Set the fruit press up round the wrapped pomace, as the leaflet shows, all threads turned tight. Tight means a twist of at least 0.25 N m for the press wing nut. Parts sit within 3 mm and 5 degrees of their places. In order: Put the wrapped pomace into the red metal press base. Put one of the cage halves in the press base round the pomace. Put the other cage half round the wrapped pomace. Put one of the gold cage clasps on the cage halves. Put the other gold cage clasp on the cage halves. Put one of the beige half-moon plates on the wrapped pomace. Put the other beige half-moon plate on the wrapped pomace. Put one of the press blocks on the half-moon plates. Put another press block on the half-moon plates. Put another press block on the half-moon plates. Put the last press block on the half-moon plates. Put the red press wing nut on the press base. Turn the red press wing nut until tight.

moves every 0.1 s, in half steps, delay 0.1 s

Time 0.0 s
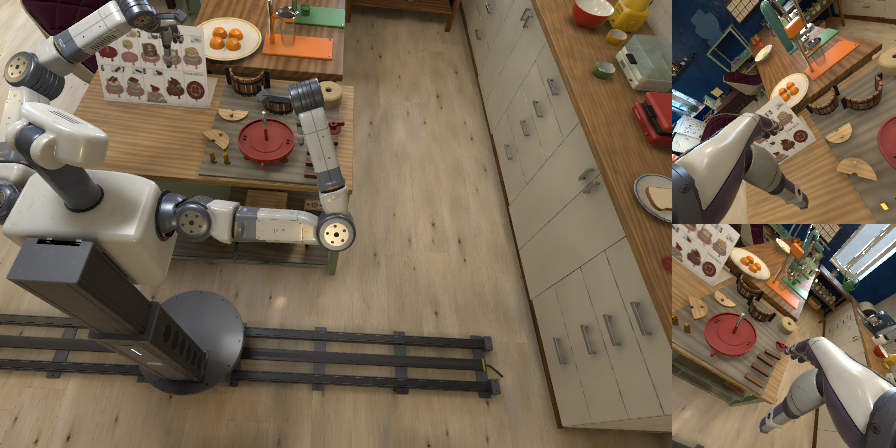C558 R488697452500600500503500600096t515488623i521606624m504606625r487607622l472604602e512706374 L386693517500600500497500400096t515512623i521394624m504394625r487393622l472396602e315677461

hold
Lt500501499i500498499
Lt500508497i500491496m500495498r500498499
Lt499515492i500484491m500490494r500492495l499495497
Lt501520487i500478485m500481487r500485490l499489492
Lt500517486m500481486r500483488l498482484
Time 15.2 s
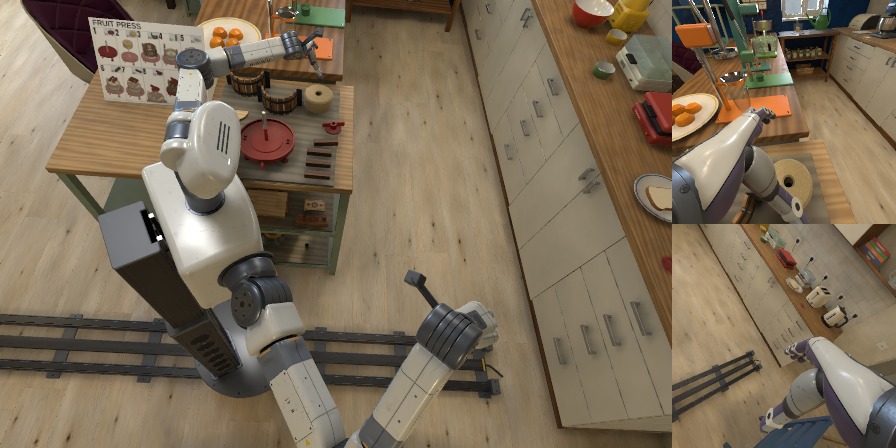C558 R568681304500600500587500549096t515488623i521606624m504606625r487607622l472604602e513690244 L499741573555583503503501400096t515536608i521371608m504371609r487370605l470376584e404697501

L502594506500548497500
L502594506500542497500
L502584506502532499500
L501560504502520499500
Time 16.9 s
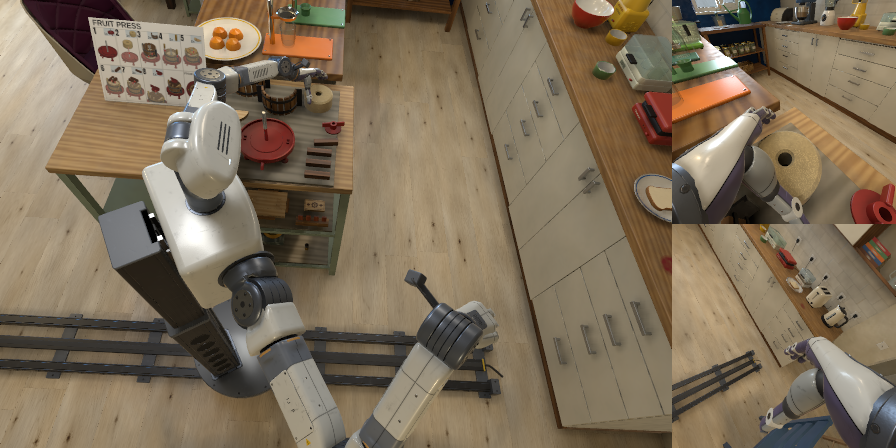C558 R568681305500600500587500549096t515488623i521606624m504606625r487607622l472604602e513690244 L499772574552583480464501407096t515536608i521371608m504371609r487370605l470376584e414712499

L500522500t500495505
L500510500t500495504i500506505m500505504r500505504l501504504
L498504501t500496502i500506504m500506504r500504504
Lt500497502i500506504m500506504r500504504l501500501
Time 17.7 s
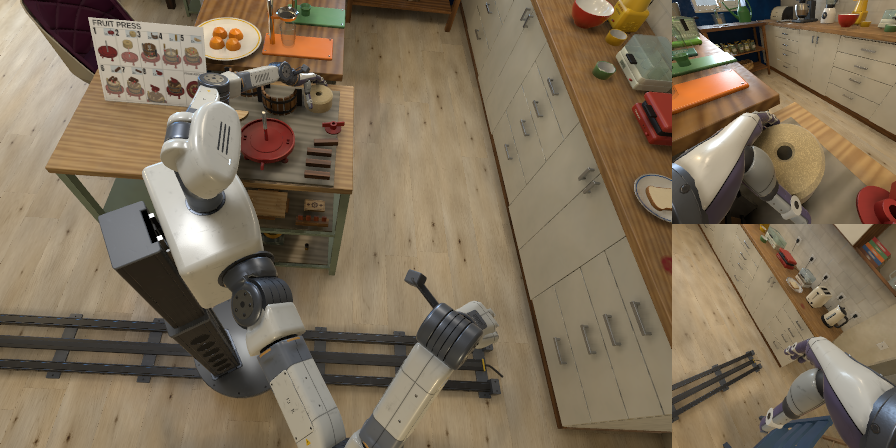C558 R568681304500600500587500549096t515488623i521606624m504606625r487607622l472604602e513690244 L499776574552583480464501407096t515528614i521383617m504382618r487381614l471381591e415714499

Lt500496502i500504503m500506503r500505503l500504503
Lt500496503i500505503m500505503r500506503l500505504
Lt500496503i500501501m500505503r500506503l500505504
Lt500496503i500501500m500500499r500505503l500504504
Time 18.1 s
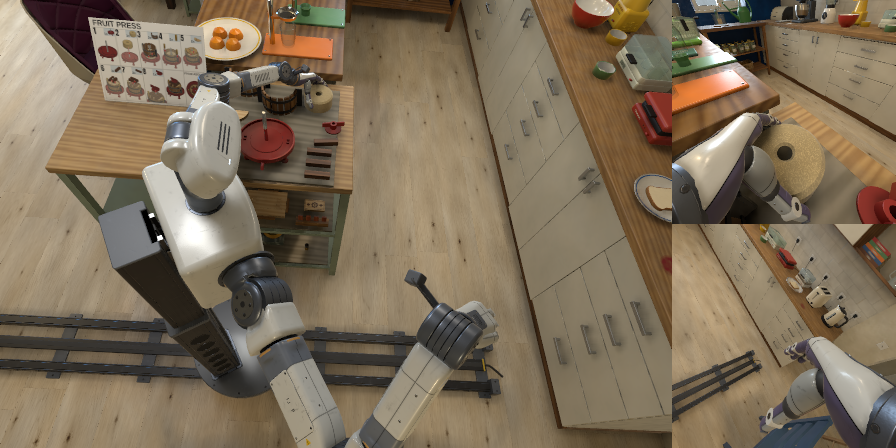C558 R568681304500600500587500549096t515488623i521606624m504606625r487607622l472604602e513690244 L499776574552583481464501407096t515523617i521387620m504388622r488387618l472387595e415714499

Lt500496502m500499499r500504502l500505504
Lt500499500i500504502m500502501r500505501l500507505
Lt501492502i500509504m500507502l500506504
Lt501482505i500515506m500511503r500502501
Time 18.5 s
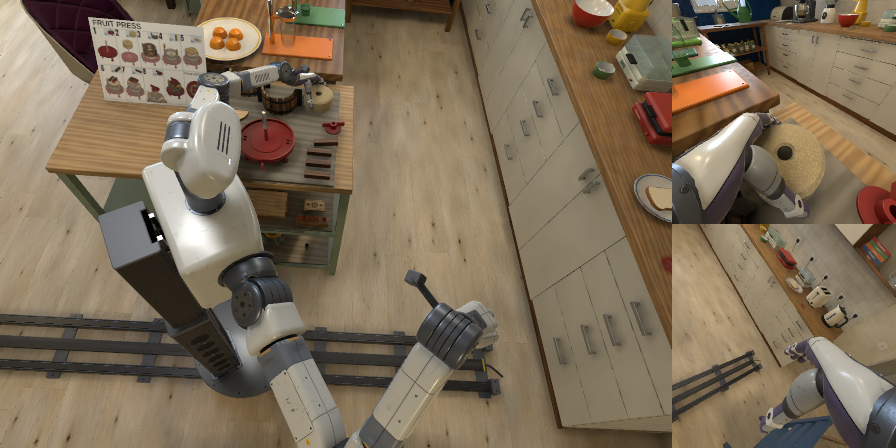C558 R568681304500600500587500549096t515488623i521606624m504606625r487607622l472604602e513690244 L499776574552583481464501407096t515520619i521387620m504388623r487393621l472395602e415714499

Lt501474506i499519505m500512502r500505501
Lr500506502
Lt500474505i499520506m500514503l500502501
L502500499i499520506
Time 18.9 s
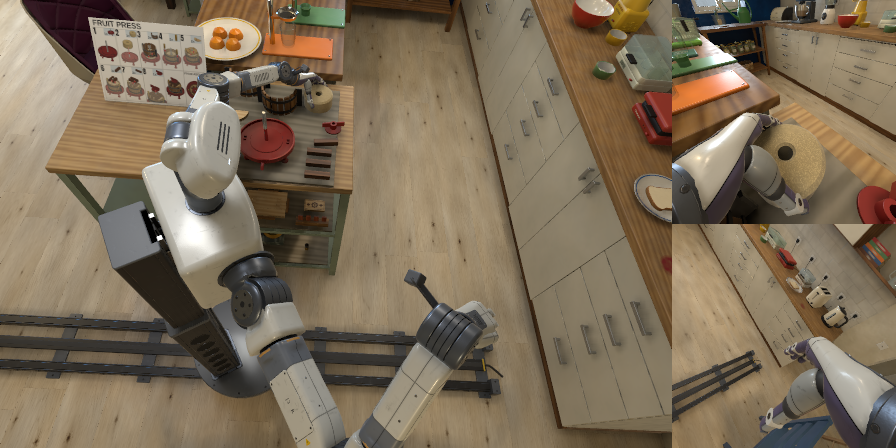C558 R568681304500600500587500549096t515488623i521606624m504606625r487607622l472604602e513690244 L499776574552583480463501407096t515517621i521388621m504389623r487394621l472397603e415714499

L502496499
L503484498
L505462494500502500500
L508432490500506500500t499476504i499522506m501515502r502506501
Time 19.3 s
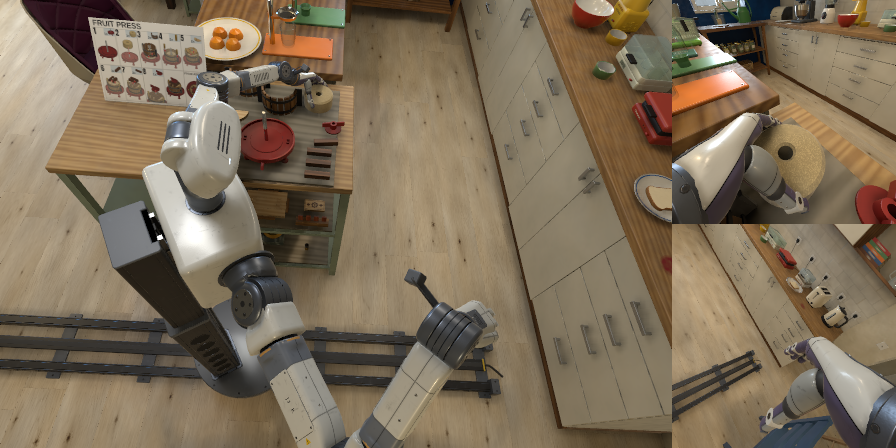C558 R568681305500600500587500549096t515488623i521606624m504606625r487607622l472604602e513690244 L499775573552583480463501407096t515516621i521388621m503389624r487393622l472399604e415713499

L510404483500512500500e477452509
L508386473500514500500
L508378463500518500500
L502380454500520500500t498477503m501516502r502507502
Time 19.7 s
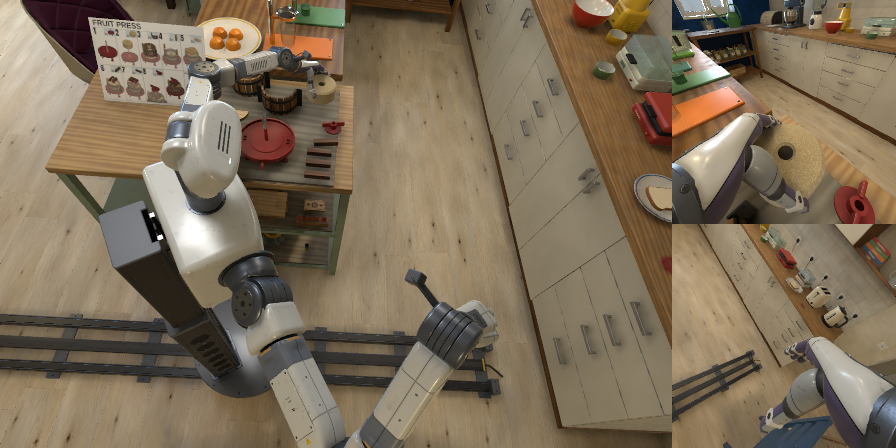C558 R568681305500600500587500549096t515488623i521606624m504606625r487607622l472604602e513690244 L501757569550583476456501410096t515516621i521387621m503388624r487393621l472399604e410705501

L496386446499520498500
L487392436499520498500t497478503r502505501
L475402427500522500500m501518503r502507502
L464410418500522500500
